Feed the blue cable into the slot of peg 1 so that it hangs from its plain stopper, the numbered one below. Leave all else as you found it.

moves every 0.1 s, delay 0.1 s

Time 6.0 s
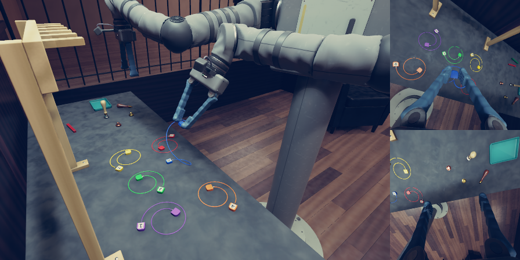C530 R429564482500600500448500586124e486520425 L489573385445581479433472569019e584521341

L495456503489513517500
L495455502488513516500
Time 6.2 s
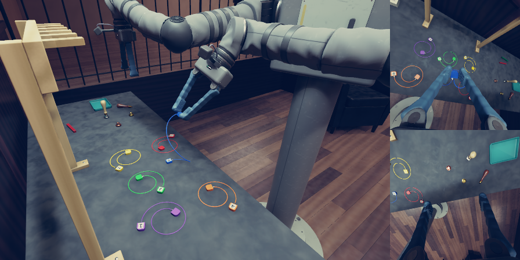C530 R429564482500600500448500586124e486520425 L488566385436574479442471576019e586519338

L496456502488513516500
L496455502487512517500
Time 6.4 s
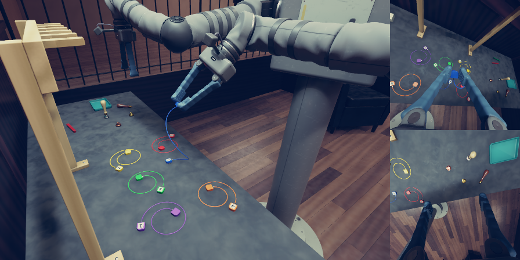C530 R429564482500600500448500586124e486520425 L487558386428566479450471582019e587517336

L496454503486511517500e509488490
L495453503486510517500e507486491
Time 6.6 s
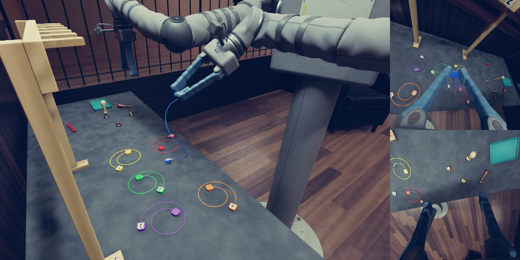C530 R429564482500600500448500586124e486520425 L487551386421558480459473587019e589515334

L495453502485509517500e507485492
L496454501486508516500e506486493
